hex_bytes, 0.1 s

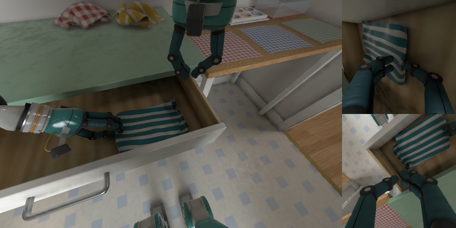R 46 166 222, 0 100 0, -98 0 22, 2, tips 0 -9 143, 12 10 145, -12 10 145. L -176 326 150, 61 77 19, -74 64 -22, 21, tips 0 20 145, 12 -19 147, -12 -19 146. Base. Head -17 57. Camera 1030, 0 84 54, 100 0 0

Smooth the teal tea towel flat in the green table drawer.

800800800800800800EBA8008008008008008008008008007FB8047CC800800800D45800800800800800800800800800800800800800800
